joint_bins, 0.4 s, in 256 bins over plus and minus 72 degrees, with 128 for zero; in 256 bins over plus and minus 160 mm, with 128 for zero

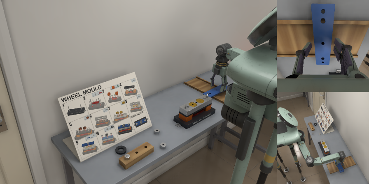R joints 91 96 -87 89 -84 93 87, 610 -409 51, 0 0 -100, -100 -1 0, 69. Torso joints 618. Base. Camera -223 896 865, 67 -54 -50, -62 -78 0

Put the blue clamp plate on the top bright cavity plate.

128 126 126 129 126 126 128 147 128 128 128 128
